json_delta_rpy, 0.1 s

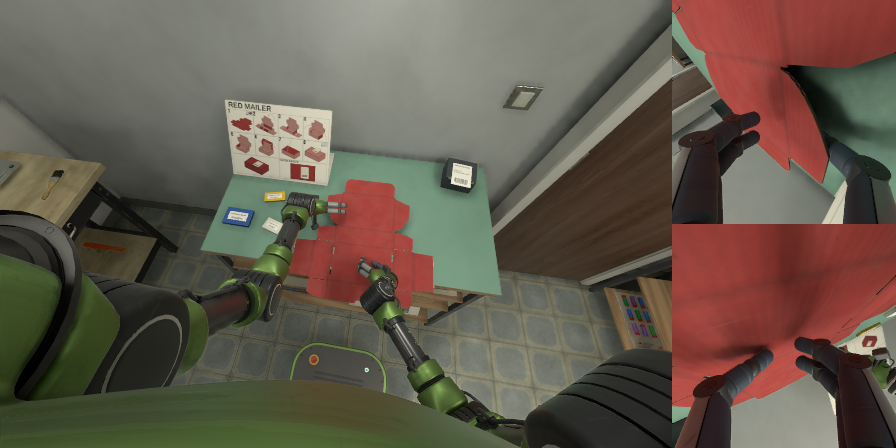R 466 -46 26, 67 39 -63, -19 91 36, 23, tips 0 -20 145, 12 20 147, -12 20 147. L 663 101 44, 43 -67 -60, 29 73 -62, 53, tips 0 36 145, 12 -34 147, -12 -34 147. Base. Camera 99 11 935, 48 8 -87, 17 -99 0

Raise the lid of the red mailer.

{"right": {"position": {"x": -0.3, "y": 0.1, "z": -0.4}, "grip": 0.19}, "left": {"position": {"x": 2.2, "y": 1.3, "z": 7.1}, "rotation": {"roll": -2.4, "pitch": -1.5, "yaw": -1.3}, "grip": 0.41}}
